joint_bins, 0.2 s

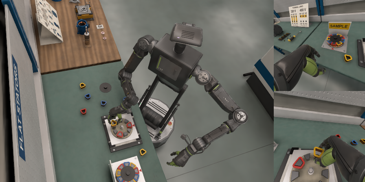R joints 21 12 -40 108 -18 -96 101, 507 -109 103, 39 25 -89, 55 -84 1, 20, tips 15 23 124, 15 70 125, 6 45 63, -10 43 56, -22 42 51. L joints 49 76 -67 103 73 -32 43, 496 331 142, 5 -42 -90, -99 -10 0, 29, tips 15 -16 125, 15 -77 125, 6 -43 74, -10 -40 66, -21 -39 60. Torso joints 467. Base. Camera 1048 243 1551, -50 -22 -84, -57 81 12

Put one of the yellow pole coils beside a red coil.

128 125 125 124 125 129 130 12 128 128 128 128 128 128 128 128 128 128 128 128 128 128 128 128 128 128 128 128 128 128 77 128 128 128 128 128 128 128 128 128 128 128 128 128 128 128 128 128 128 128
